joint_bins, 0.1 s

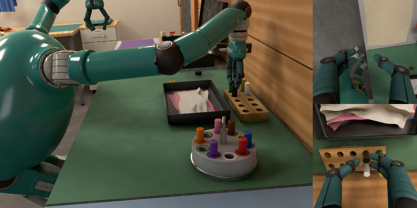R joints 103 82 -47 62 86 -109 -52, 584 -493 84, -1 1 -100, 54 84 0, 22, tips 0 -20 146, 12 19 146, -12 19 146. L joints 145 85 -70 108 -58 113 17, 426 245 232, 1 0 -100, 71 -71 0, 42, tips 0 30 146, 12 -29 147, -12 -29 146. Torso joints 296. Base. Camera -164 -1115 433, 51 76 -40, 81 -58 -7

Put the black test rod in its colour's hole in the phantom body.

126 128 128 129 129 129 128 45 128 128 128 128 128 128 128 128 128 128 128 128 128 128 128 128 85 128 128 128 128 128 128 128 128 128 128 128 128 128
